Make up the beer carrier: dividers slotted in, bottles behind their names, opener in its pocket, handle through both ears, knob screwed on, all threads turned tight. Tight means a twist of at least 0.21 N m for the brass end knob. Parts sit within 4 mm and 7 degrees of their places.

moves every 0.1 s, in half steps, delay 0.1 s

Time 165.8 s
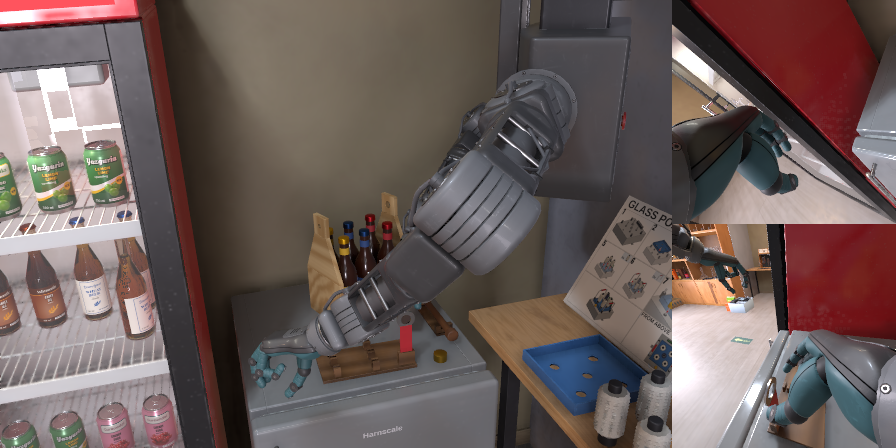C522 R529677537513581443403499477035t515513624i515581626m506543575r490540567e594602637 L468660459469595499587528460033t515477625i524429625m506429626r490460566e533558390

R506540480t500505500i500495500e505532476
R504524489t500504500i500495500e504518485
R500508496t500504500i500495500e502506495
Rt500504500i500495500e500500500
Rt500504500i500494500
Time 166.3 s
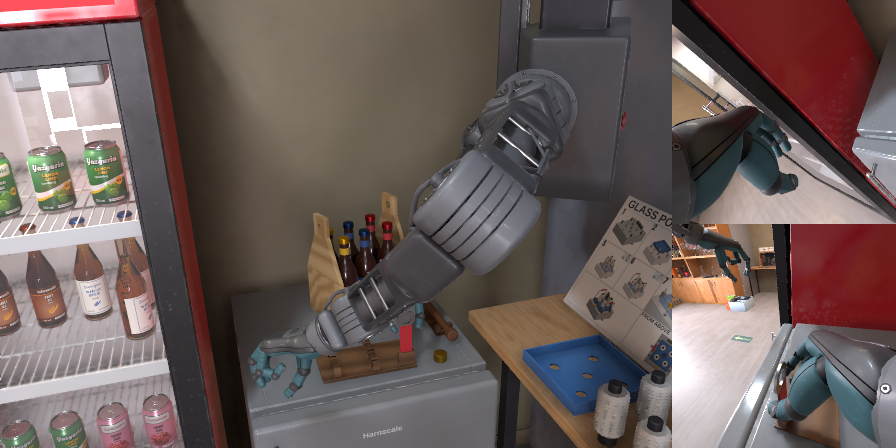C522 R530684534513581443403499477023t515520624i515573626m506543575r490540567e595607634 L468660459469595499587528460033t515477625i524429625m506429626r490460566e533558390

Rt500504500i500494500
Rt500504500i500494500
Rt500505500i500494500
Rt500505500i500494500
Rt500503499i500495499r500500499
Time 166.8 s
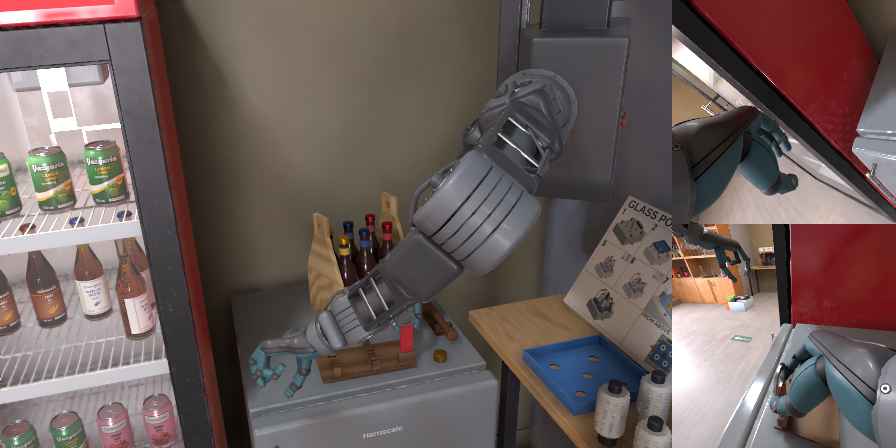C522 R529684534513581443403499477015t515525625i515566626m506543575r490540567e595606634 L468660459469595499587528460033t515477625i524429625m506429626r490460566e533558390

Rt501511497i502488496m500500497r500500497
Rt501519494i503481493
Rt502522493i504479492m500500497r500500497
R500496500t502523493m500500497r500500497
R498480501t502515496i501490497m500500497r500500497
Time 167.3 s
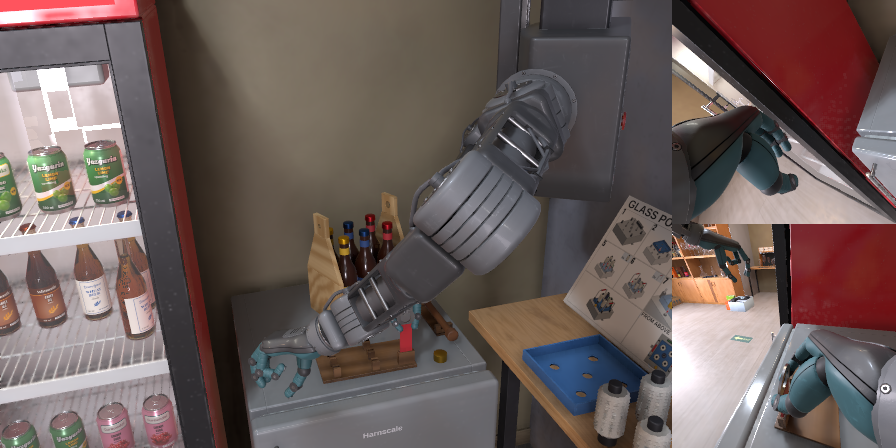C522 R530684534513581443403499477003t515531623i518555623m506544571r490540563e595606634 L468660459469595499587528460033t515477625i524429625m506429626r490460566e533558390

R498462501m500500497r500500497
R500454500m500500497r500500497
R501450502i501490496m500500497
R501442508501504502500t501515495i502488495m500500497r500501497
R505440522502508499500t500512496m500500497
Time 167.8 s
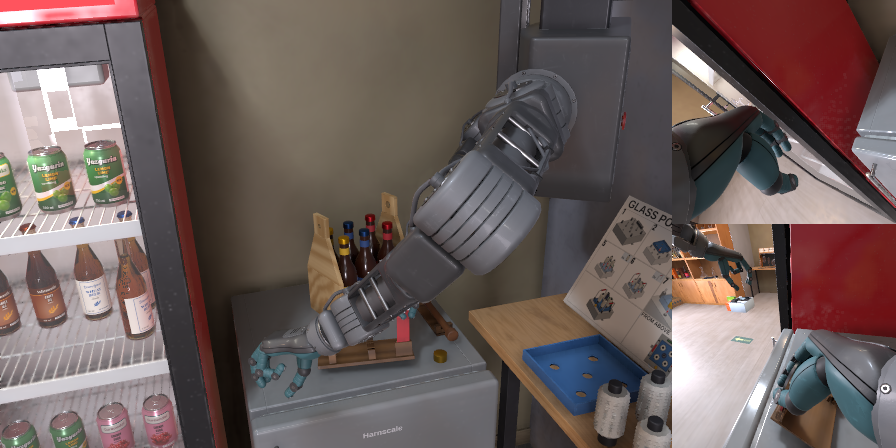C522 R530675534513581443403499477000t517536622i517551622m507544567r490540559e595603637 L468660459469595499587528460033t515477625i524429625m506429626r490460566e533558390

R517456552501518497500t500514495i501492498m500500497
R524472583500530496500i501493498r500501499e585474538
R533482603501538493500t500515495m500501498e602470537
R532482606502538495500r500502499e602464533
R532484604500538496500e597458526
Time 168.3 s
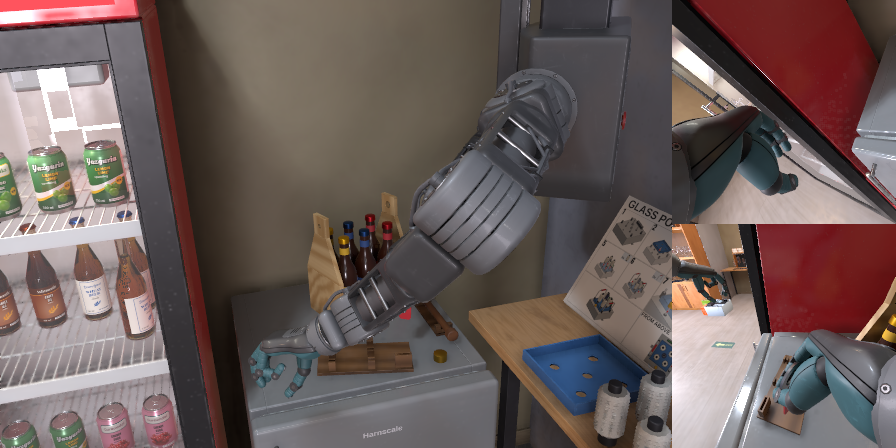C522 R534664550503582442400502497000t517536622i518548621m507545564r490542556e611596646 L468660459469595499587528460033t515477625i524429625m506429626r490460566e533558390

R533484603500538496500
R532482604502538495500
R532482604502538495500
R531482602500538496500
R533484602500536496500
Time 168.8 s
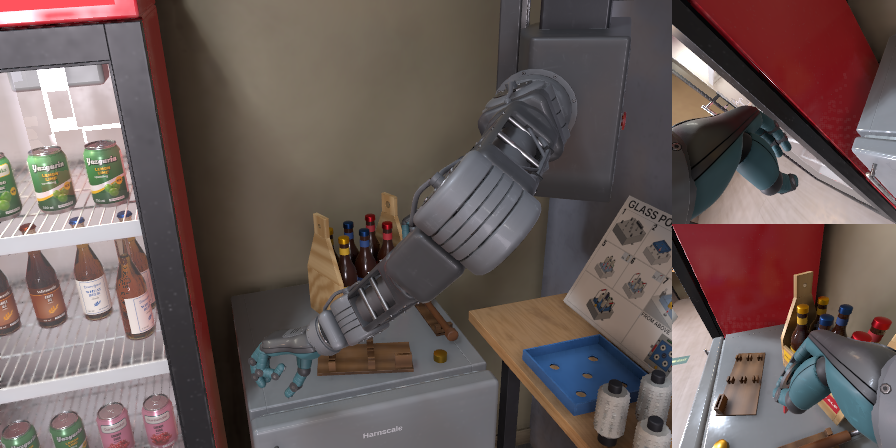C522 R542659580486582445406507535000t517536622i518548621m507546563r490544556e638579652 L468660459469595499587528460033t515477625i524429625m506429626r490460566e534558390

R531484602502536495500
R527484600502536495500
R519486592501536497500
R511492583500532500500
R493502578500532504500
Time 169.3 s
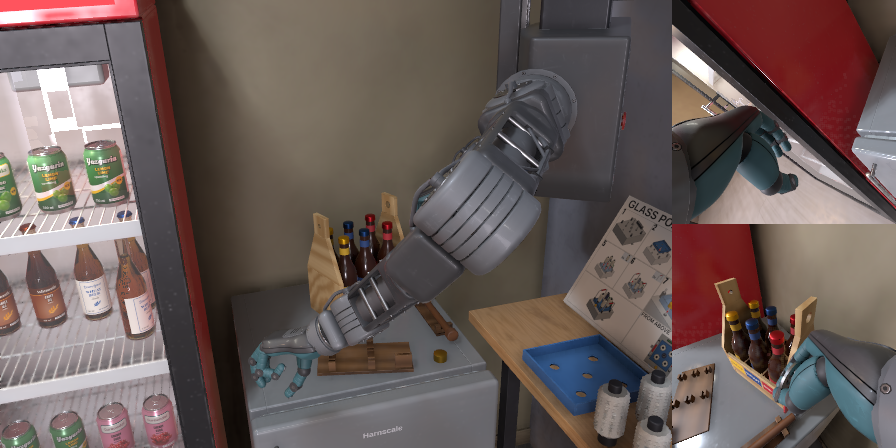C522 R549655606472583453423509563000t517536622i518548621m507546563r490544556e647563652 L468660459469595499587528460033t515477625i524429625m506429626r490460566e533558390

R475512575500532509500
R456522564499528513500
R445528549501524517500
R447526533502518514500
R459520521501512513500
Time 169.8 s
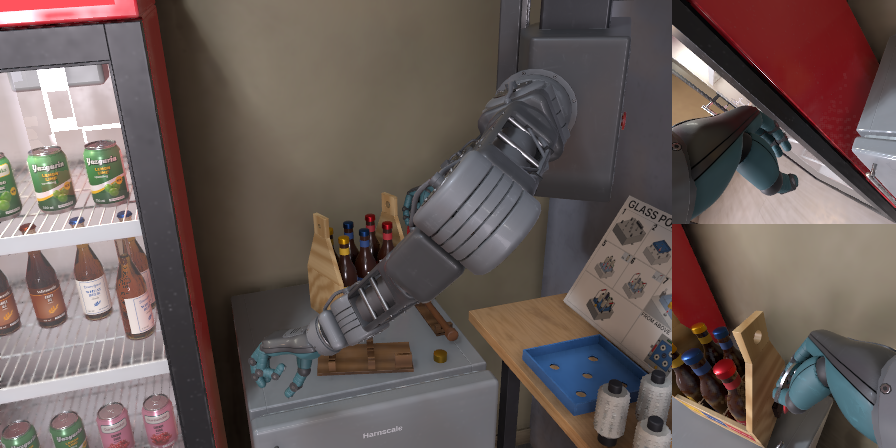C522 R539660623452579462440503580000t517536622i518548621m507546563r490544556e644572652 L468660459469595499587528460033t515477625i524429625m506429626r490460566e533558390

R479510512
R493504503t501516494i501494498
hold
R500500500
L502500504t500505500i500494501m500494500
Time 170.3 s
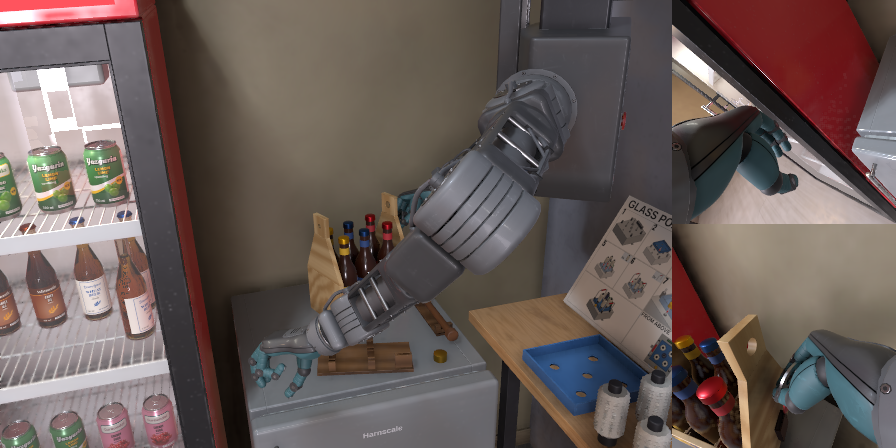C522 R534662625448577463443500582000t517537622i518549622m507546563r490544556e643575652 L468660459469595499587528460033t515477625i524429625m506429626r490460566e533558390

L512500523503502501500t500506500i500493501
L527502545503504503500i500495500
L541504567506506504500
Rt500512496i500497499 L551504584509508505500
Rt500509497i499500500 L557504593510508507500
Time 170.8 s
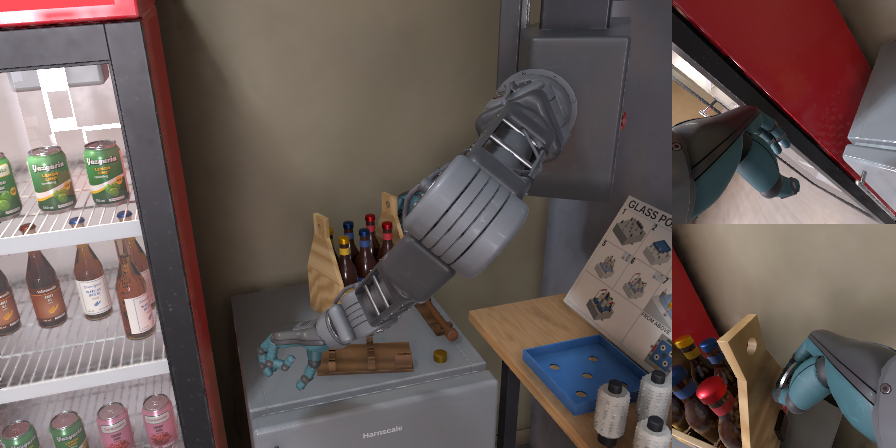C522 R534662625448577464443500582000t517537622i518549622m507546563r490544556e643575652 L474660470467594504585531458045t514483625i524423625m506423626r490460566e528562393

L559504596510508507500e445534538
L559504596511510504500e443538548
Ri501497499 L556502595509510505500
L559504596510508507500
L559506596510508507500
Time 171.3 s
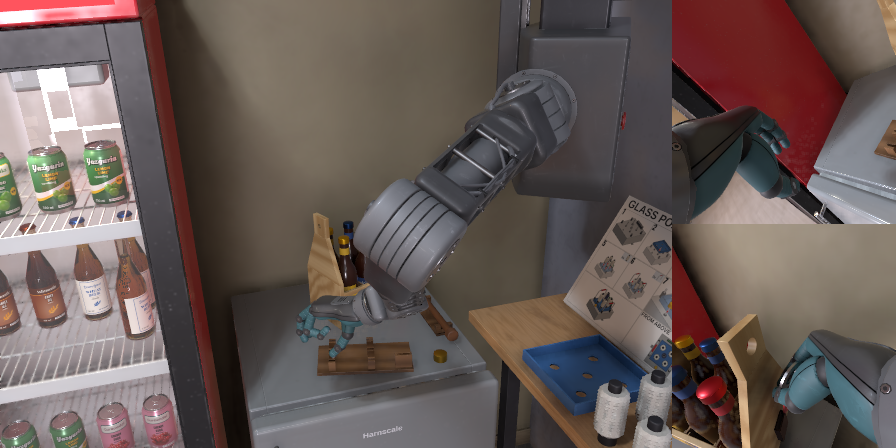C522 R534662625448577464443500582000t517537622i518551622m507546563r490544556e643575652 L490661495463592515580539455045t514483625i524423625m506423626r490460566e514573406

L557504597511510506500e454558573
L557504597511510504500e459558580
L559504596510510507500e468562585
L559504596510508507500e478566587
L559504596509508505500e487564587
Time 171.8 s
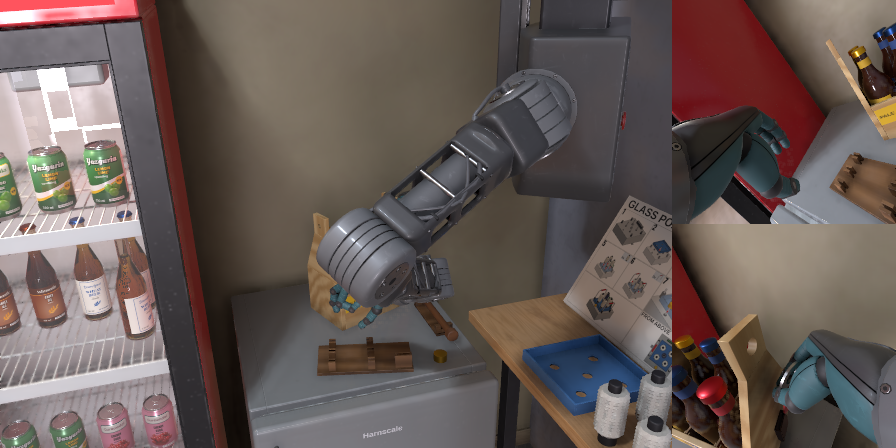C522 R534662625448577464443500582000t517537622i518551622m507546563r490544556e643575652 L505661520460588526574548453045t514483625i524423625m506423626r490460566e504589427

L557502597511508504500e494562588
L558502595511510506500e501558590
Re495496502 L558504595510510507500e509556588
L559504596510508507500e516552589
L559504596511508506500e522548589
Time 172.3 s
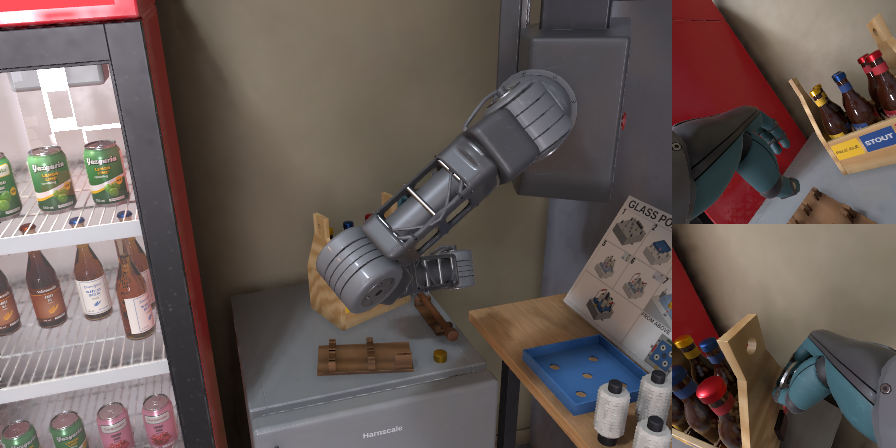C522 R534662625448577463443500582000t517537622i518551622m507546563r490544556e642575652 L519662543458583536568555452045t514483625i524423625m506423626r490460566e504602445

L559504596511510504500e526544587
L557504593509510505500e529538584
L554502592509508505500e534532581
L552502586509508505500e536526576
L542502569509506505500e531520559
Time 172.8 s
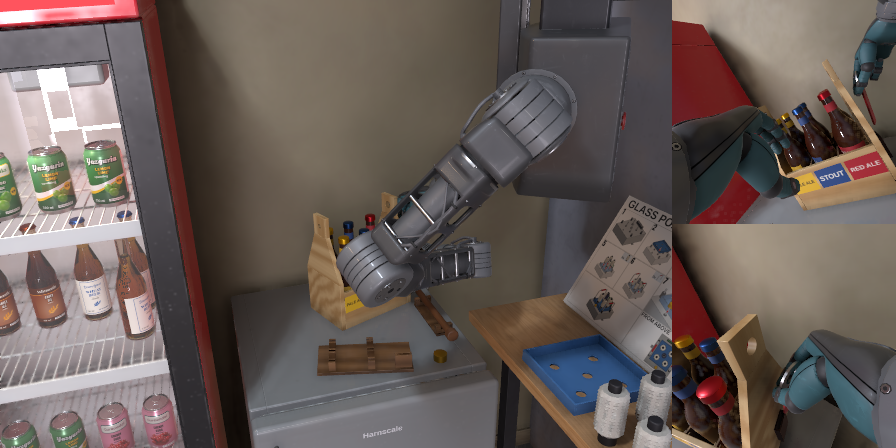C522 R534661625448577464443500582000t517537622i518551622m507546563r490544556e642574652 L535662570457577547561563453045t514483625i524423625m506423626r490460566e514614472

L530502548506506504500e523512540
L515500524e511504519
Le502500505
hold
hold
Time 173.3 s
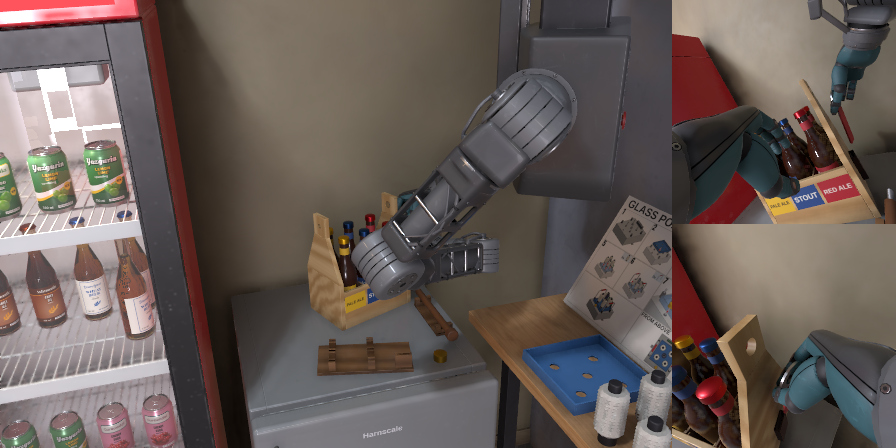C522 R534662625448577464443500582000t517537622i518551622m507546563r490544556e642574652 L540662579457574551558566453045t514483625i524423625m506423626r490460566e517616478

R501500497500494500500
R501502497497488499500
R499504498497482499500
R498504496497480499500
R499504494497480499500
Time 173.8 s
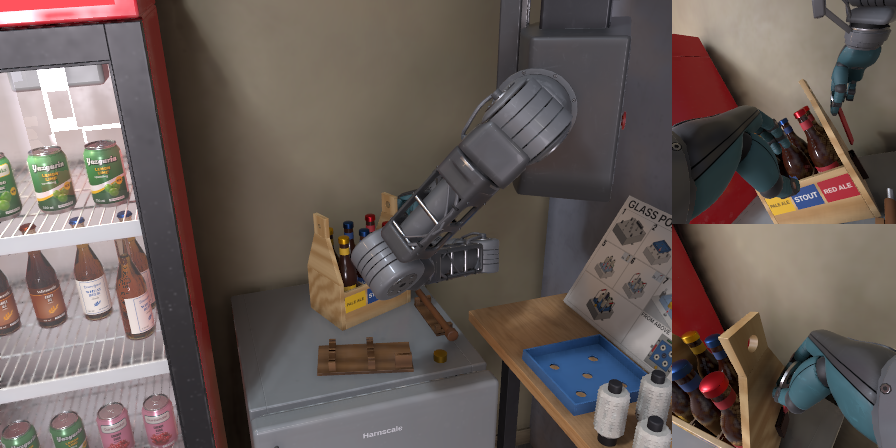C522 R534662624452577458435501576000t517537622i518551622m507546563r490544556e642573652 L540662579457574551558566453045t514483625i524423625m506423626r490460566e517616478

R500504496495480498500
R500502496495480498500
R500502496497480499500
R500504496497480499500
R498504495497482499500
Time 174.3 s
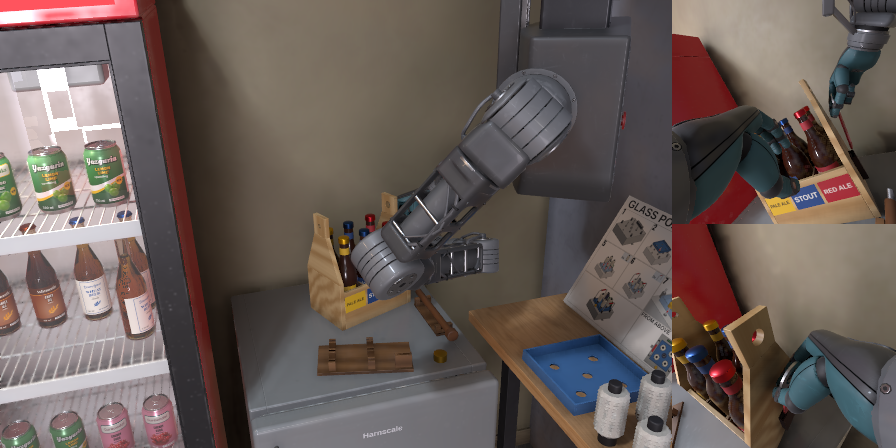C522 R535663622461576448424504564000t517537622i518551622m507546563r490544556e642572653 L540662579457574551558566453045t514483625i524423625m506423626r490460566e517616478

R498504496497484499500
R500504496497486499500
hold
hold
hold
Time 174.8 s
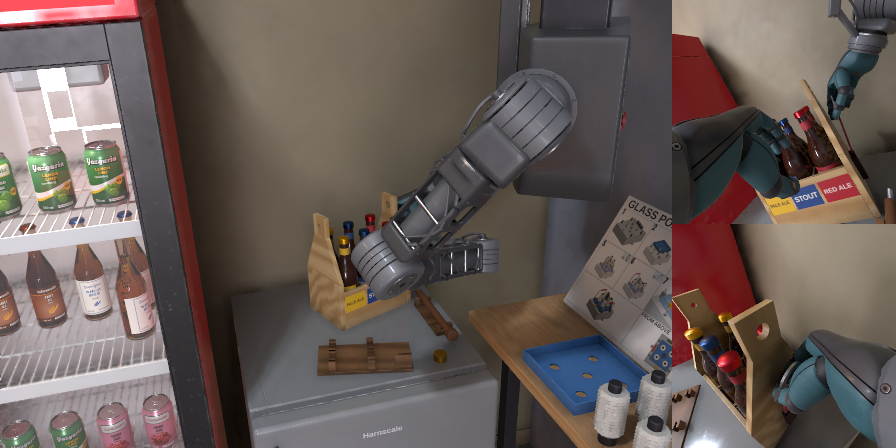C522 R535664621469575442416506554000t517537622i518551622m507546563r490544556e640572653 L540662579457574551558566453045t514483625i524423625m506423626r490460566e517616478

hold
R497502499503496501500
R497504499505494502500
R497506499506494504500
R499506498
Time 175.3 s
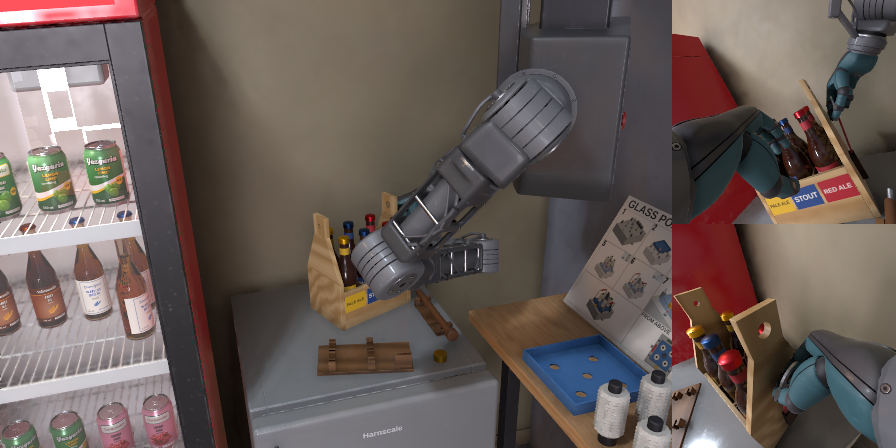C522 R534665621469576443414504551000t517537622i518551622m507546563r490544556e640573653 L540662579457574551558566453045t514483625i524423625m506423626r490460566e517616478

R497508499503498501500
R496508500
R497510499
R499510498
R500506500
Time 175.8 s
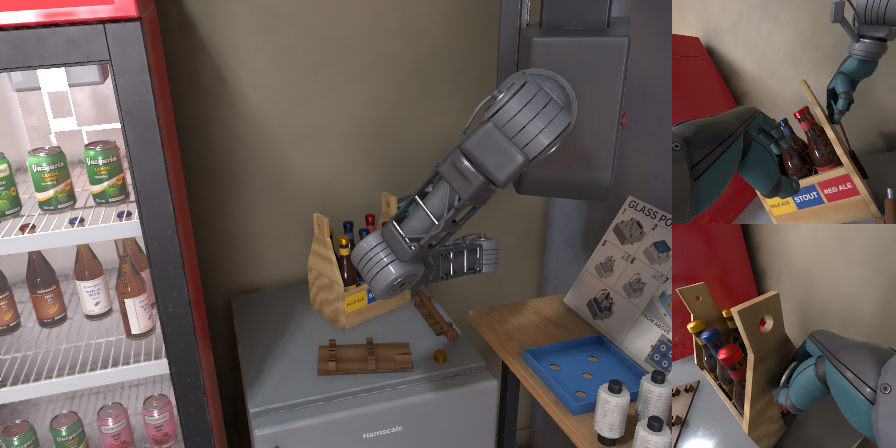C522 R534667620470577444414503550000t517537622i518551622m507546563r490544556e639575653 L540662579457574551558566453045t514483625i524423625m506423626r490460566e517616478

hold
hold
R500506500
R500510500
R500512500
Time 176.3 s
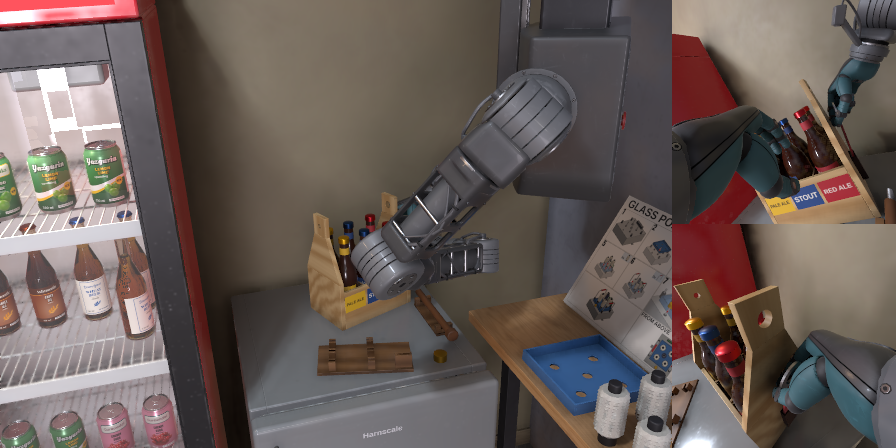C522 R534668620470577444414503550000t518537622i518551622m507546563r490544556e639576653 L540662579457574551558566453045t514483625i524423625m506423626r490460566e517616478

R500512500t500506498
R503508501501502502500t500502500i500499500
R506504504501506502500t500499500i500501500
R506502504502512499500t500498500i500503500
R504502505502516499500t499500500i500500499
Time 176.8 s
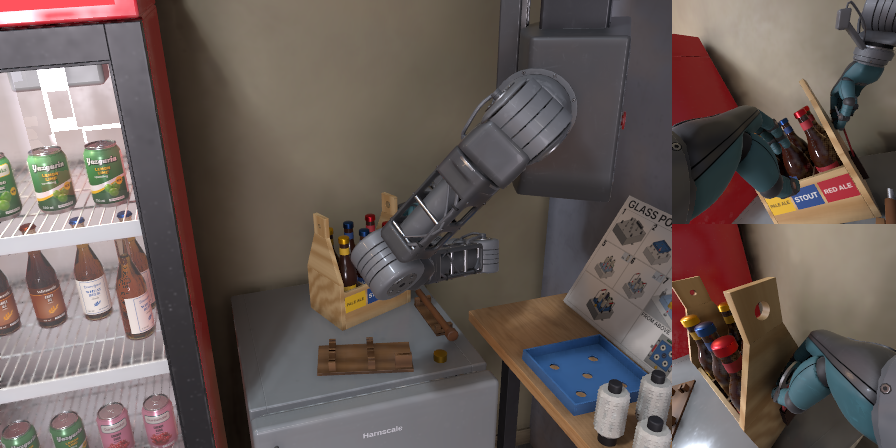C522 R534670621467577446416502554000t518535623i518553623m507546563r490544556e641578651 L540662579457574551558566453045t514483625i524423625m506423626r490460566e517616478

R504502505502520499500t500499500i500501500
R502502505502526499500t499497500i499503501
R501502506504528500500i499504501
R502504505504528500500t500495500i499506500m500500502r500499501
R501502502503528501500t498494501i498509501m500499505r500498505e497512497
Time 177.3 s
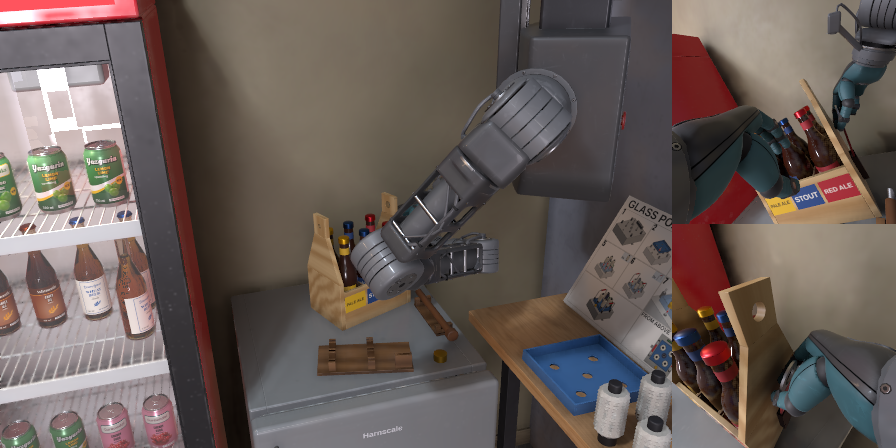C522 R534671622457578456429500570007t518531623i517559623m507545563r490543556e642581650 L540662579457574551558566453045t514483625i524423625m506423626r490460566e517616478

R498500501503526501500t497493501i497511501m500498507r500497506
R496500502503522501500t498496501i497511502m500498508r500498507
R500502500502520499500i499505501m500499504r500499505
Ri500500501m499500502r500500504
Rt500505499i501495499m499500502
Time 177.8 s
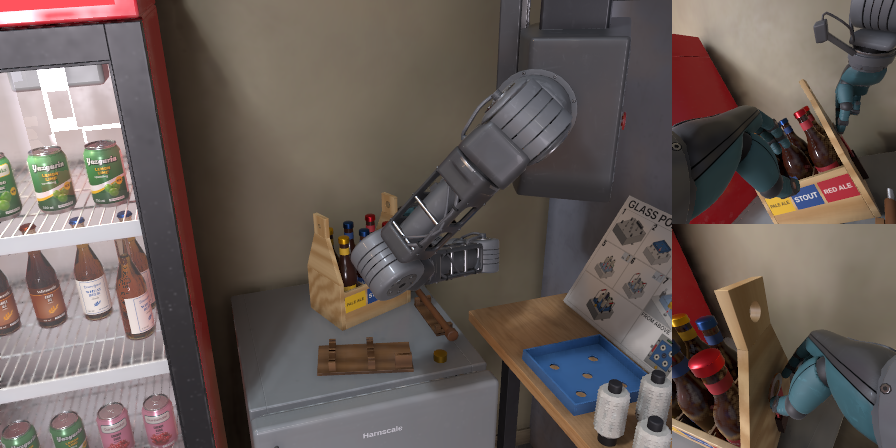C522 R533671622449579466443499582017t516525624i515571625m507543572r490540565e642584649 L540662579457574551558566453045t514483625i524423625m506423626r490460566e517616478

Rt500511498i501490498m500501500r500500499
Rt499500500i500499500m500500502r500500501
Rr500500501
Rm500500502
Rt500497501
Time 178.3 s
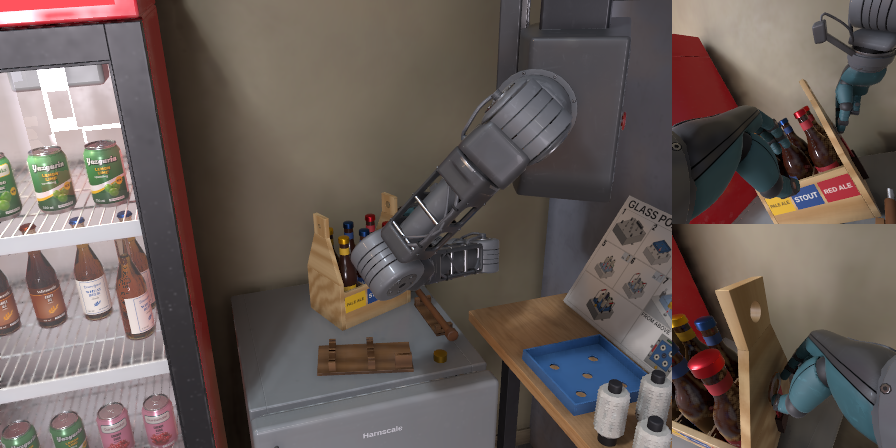C522 R533671622449579466443499582014t515527624i515568625m506543574r490540566e642584649 L540662579457574551558566453045t514483625i524423625m506423626r490460566e517616478

hold
hold
hold
hold
hold
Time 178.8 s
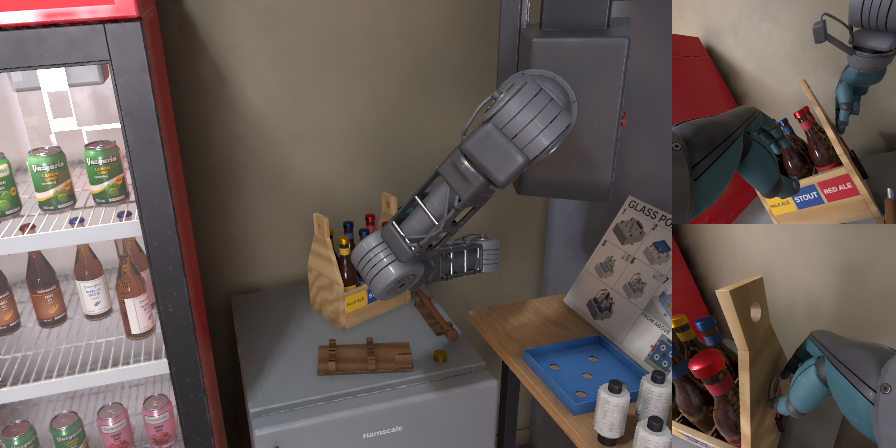C522 R533671622449579466443499582016t515525625i515568625m506543574r490540566e642584649 L540662579457574551558566453045t514483625i524423625m506423626r490460566e517616478

hold
hold
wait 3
R501496502
R510484507
R519468513
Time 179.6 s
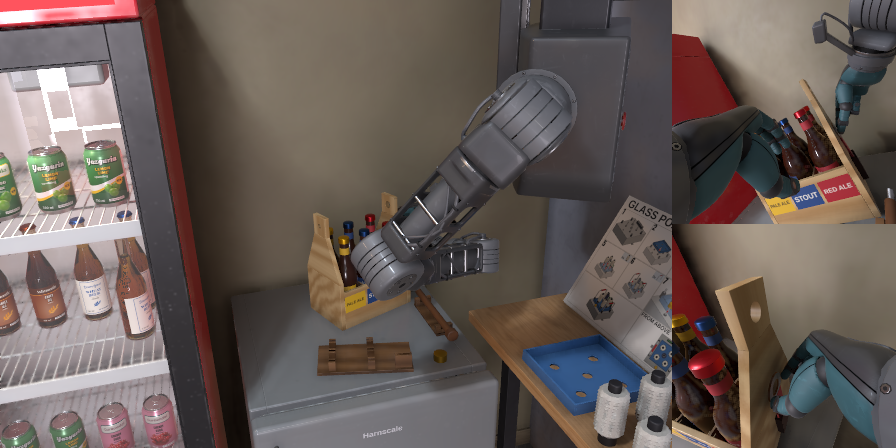C522 R533670622449579466443499582016t515525625i515568625m506543574r490540566e642583649 L540662579457574551558566453045t514483625i524423625m506423626r490460566e517616478

R527452521499502498500
R525438526496502495500
R509428529490504487500
R489422529485508481500
R477418528483508477500
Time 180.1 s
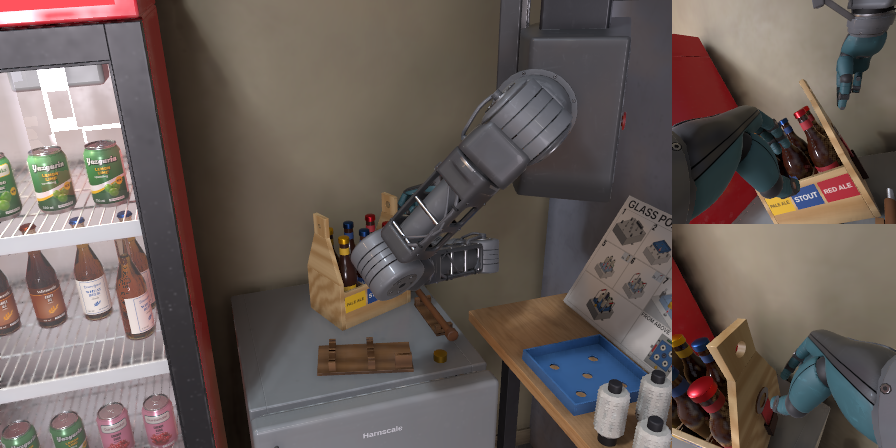C522 R538656629453581463445506583016t515525625i515568625m506543574r490540566e646566653 L540662579457574551558566453045t514483625i524423625m506423626r490460566e517616478

R476418524483508477500
R476418520483506477500
R466412502485502481500
R456406480489494485500
R449416450497484497500
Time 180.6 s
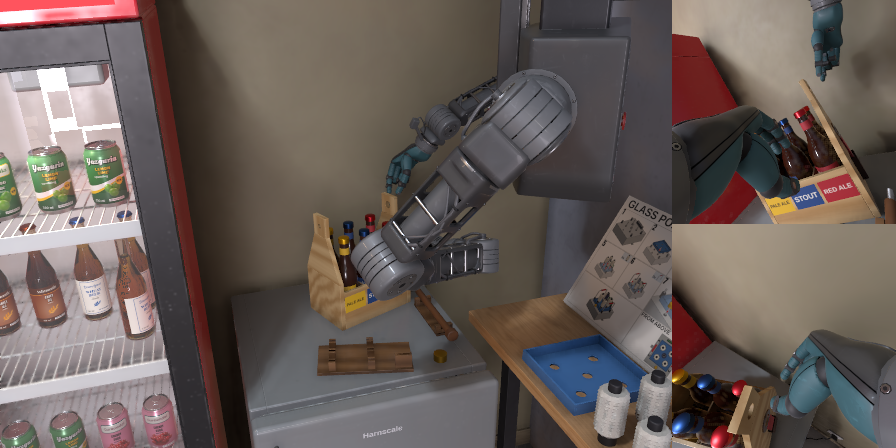C522 R531633632467582454452527583016t515525625i515569625m506543574r490540566e644562654 L540662579457574551558566453045t514483625i524423625m506423626r490460566e517616478

R448430429506476508500
R448444414511472515500
R446450410513470520500
R447454407514470522500e443550499
R449456407514470522500e435548496
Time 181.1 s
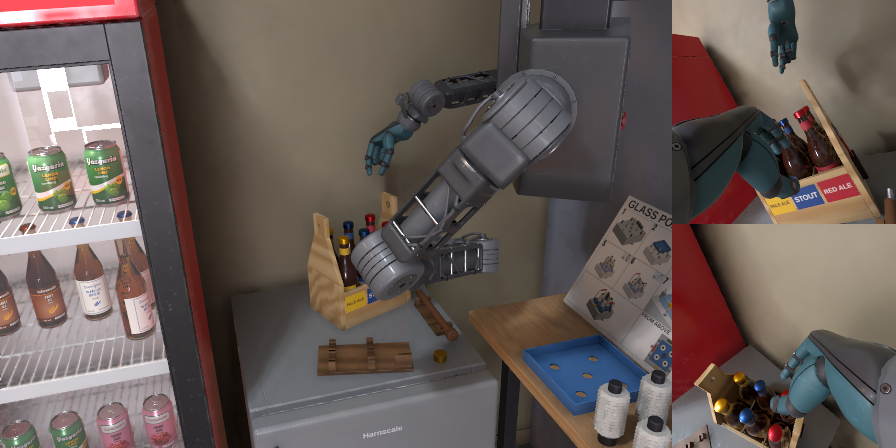C522 R517616613469583453432515572016t515525625i515569625m506543574r490540566e631574655 L540662579457574551558566453045t514483625i524423625m506423626r490460566e517616478

R449454407514470522500
R447454407514470522500
R449454407516470521500
R449456407516468521500
R448458409515468519500
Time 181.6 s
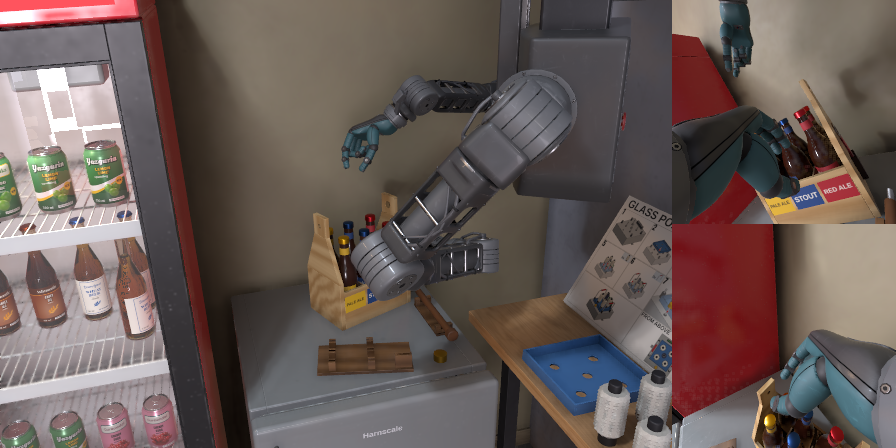C522 R504604588466583456414492551016t515525625i515569625m506543574r490540566e611587651 L540662579457574551558566453045t514483625i524423625m506423626r490460566e517616478

R447462407515470519500e411520472
R448472405518470516500
R450484404522470514500
R450498404523470512500
R452508403526470508500
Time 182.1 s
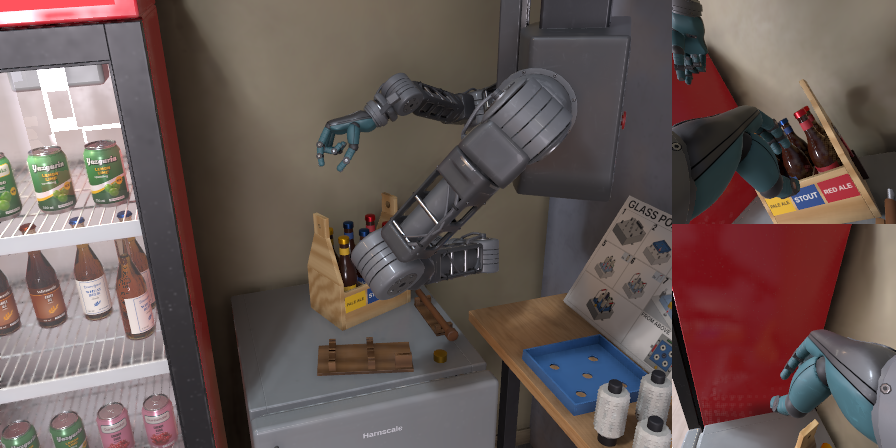C522 R490597563465585461407472522016t515525625i515569625m506543574r490540566e586591641 L540662579457574551558566453045t514483625i524423625m506423626r490460566e517616478

R453516405527472506500e412494450
R454522407528474505500e414486445
R456526406529474502500e416482439
R455526404529472502500
R456524408528474503500
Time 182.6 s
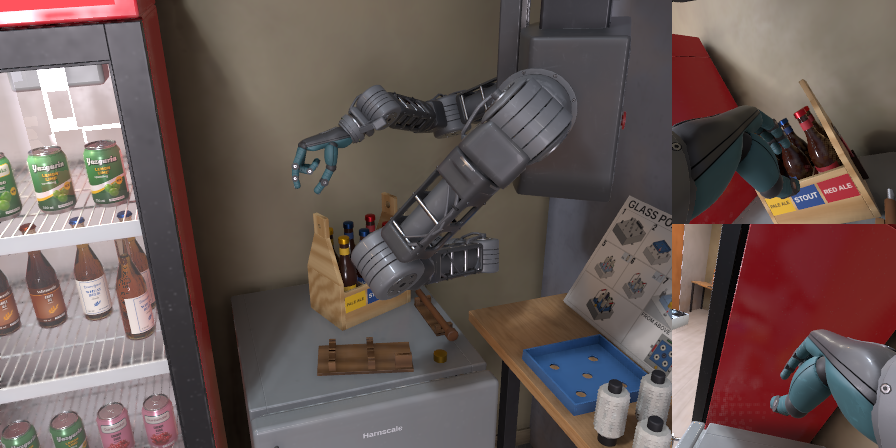C522 R478602539470593476406467490016t515525625i515569625m506543574r490540566e563588625 L540662579457574551558566453045t514483625i524423625m506423626r490460566e517616478

R460522415526476504500
R469518431521480504500
R478514451514486502500
R489508474507492501500
hold
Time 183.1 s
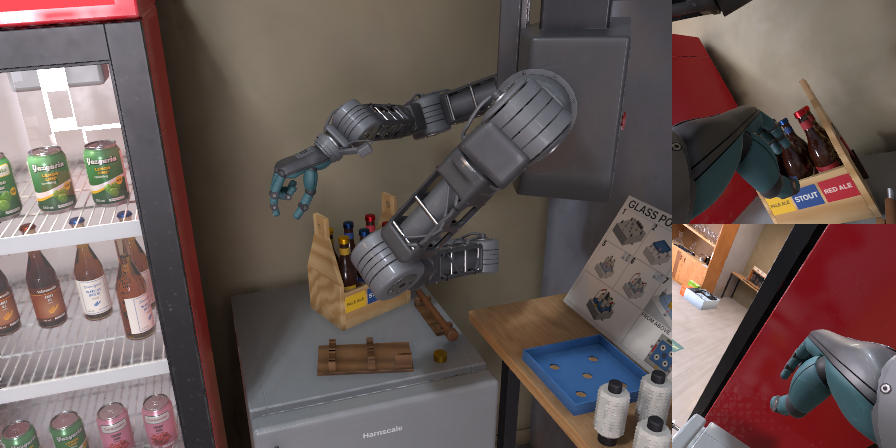C522 R470607521471595489411469467016t515525625i515569625m506543574r490540566e552585612 L540662579457574551558566453045t514483625i524423625m506423626r490460566e517616478

hold
hold
B500500497
B499501488
B498502474
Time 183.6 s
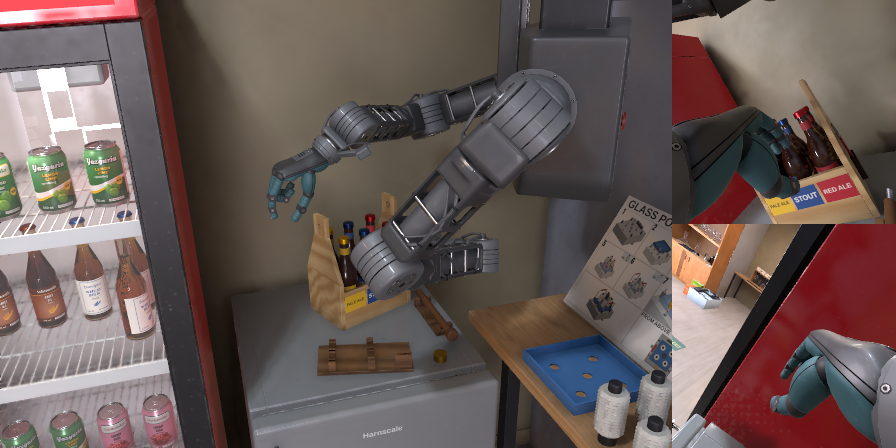C522 R470608522471595490411469468016t515525625i515569625m506543574r490540566e554585612 L541662580458574552558566452045t514483625i524423625m506423626r490460566e516616479

B498503460
B497504448
B496504438
B495505430
B495505425
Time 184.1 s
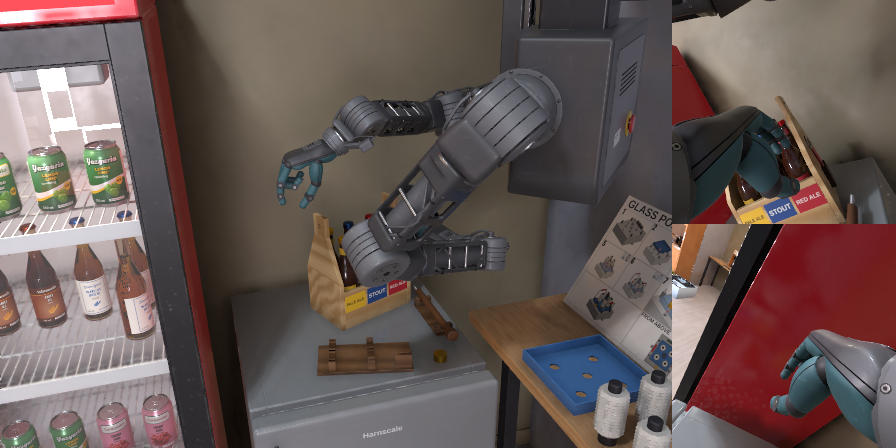C522 R474608542470595494406469483016t515525625i515569625m506543574r490540566e568585617 L553662587467574558549566443045t514483625i524423625m506423626r490460566e512616489

B495505422
B495504422
B494503424
B494503430
B495503438
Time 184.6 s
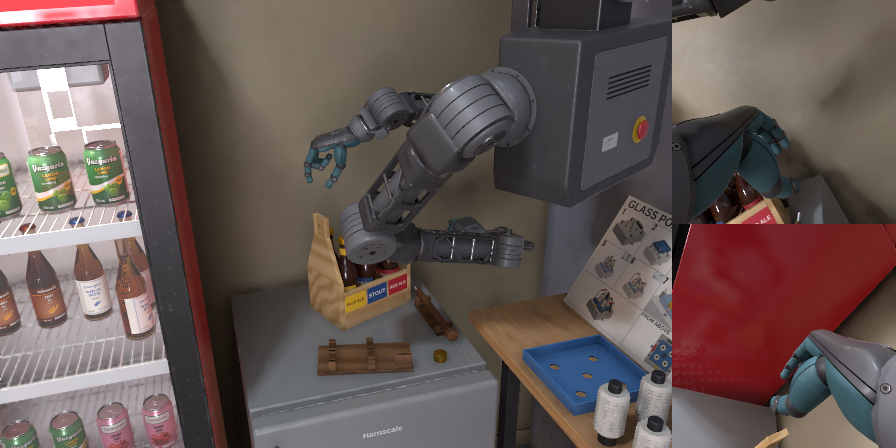C522 R489608576470595504406469512016t515525625i515569625m506543574r490540566e605585618 L579662595486574566530566431045t514483625i524423625m506423626r490460566e510616516

B496502448
B497501459
B498501472
B499500486
hold
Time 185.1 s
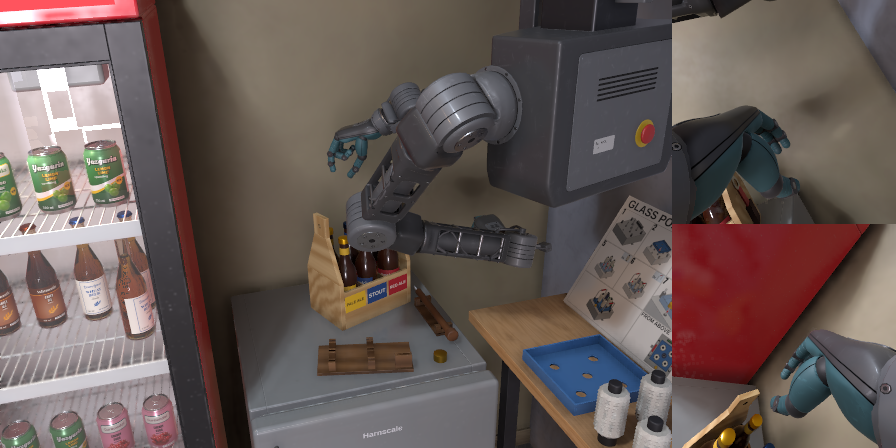C522 R499608589470595508408469524016t515525625i515569625m506543574r490540566e619585615 L590662596495574567520566428045t514483625i524423625m506423626r490460566e512616527

hold
hold
hold
hold
R500502500 L500502500
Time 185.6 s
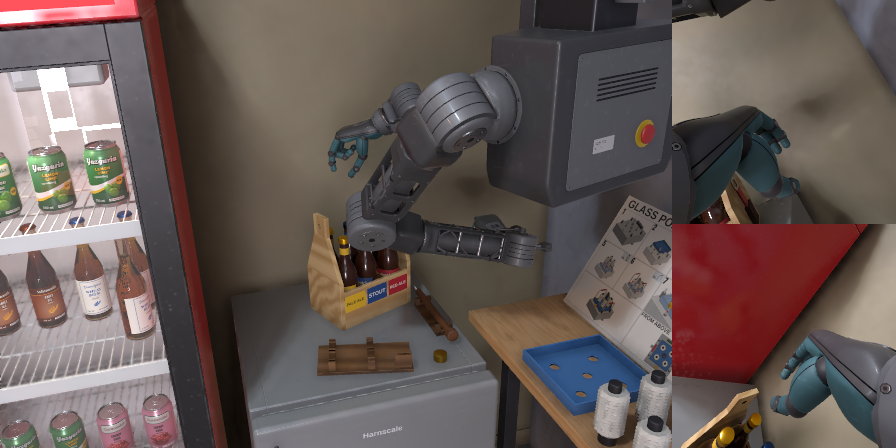C522 R499608589470595508408469524016t515525625i515569625m506543574r490540566e619585616 L590662596495574567520566428045t514483625i524423625m506423626r490460566e512616527

R500512500e500512500 L500512500e500512500
R500530500e500530500 L500530500e500530500
R500546500e500544500 L501546498e501544498
R500554500e501550498 L501552498e504548498
R500550500e501548498 L500550500e503546499
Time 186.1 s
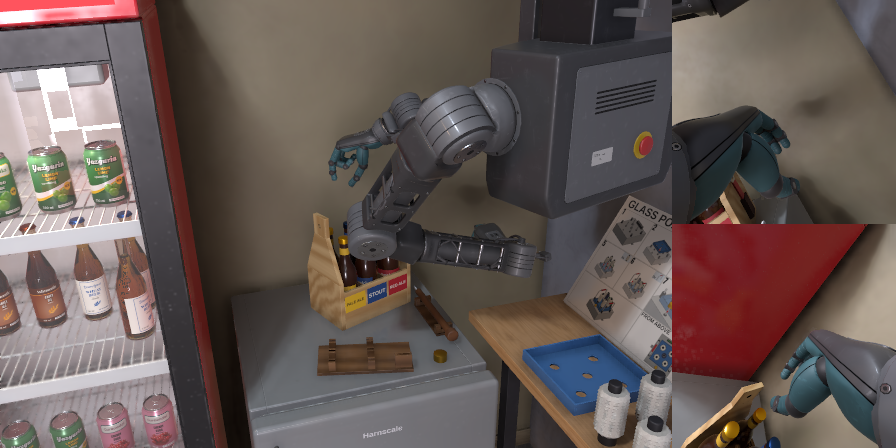C522 R499616589470595508408469524016t515525625i515569625m506543574r490540566e619593615 L590671596495574567520566428045t514483625i524423625m506423626r490460566e513624526

R500546500e500544500 L500546500e500544500
R500538500e499540502 L500540500e499542502
R500528500e499534502 L500528500e496538502
hold
hold
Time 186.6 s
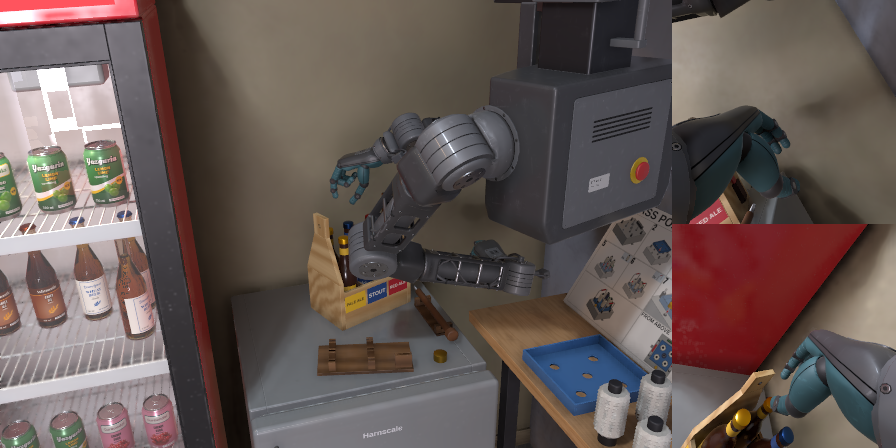C522 R499625589470595508408469524016t515525625i515569625m506543574r490540566e619602616 L591680595495574567520566428045t514483625i524423625m506423626r490460566e512634527

hold
hold
hold
L496498500493504500500
L491494499486510504500
